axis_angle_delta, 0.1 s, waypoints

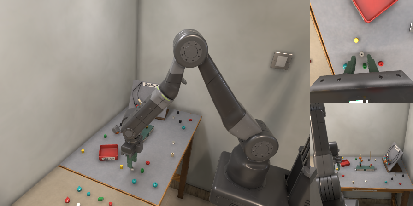R 523 109 47, 0 0 -100, 0 -100 0, 31. Base. Camera 162 775 748, 33 -82 -47, -91 -40 5

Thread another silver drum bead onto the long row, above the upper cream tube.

position: 0.0 -0.1 -0.4; rotation: -0.62 -0.78 0.05 0.6
base: 0.1 0.0 0.0
